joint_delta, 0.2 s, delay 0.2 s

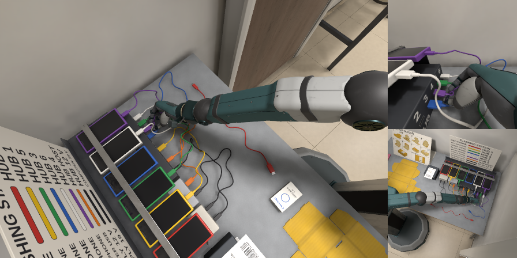R joints -34 98 35 -7 62, 700 484 35, 9 71 -70, 98 -18 -6, 6, tips 15 31 124, 15 62 126, 6 44 75. Torso joints 814. Base. Camera 396 501 719, 27 -16 -95, -64 -77 -5

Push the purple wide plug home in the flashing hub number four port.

R498511483506501501t500499500i500500500m500500500 B500500500
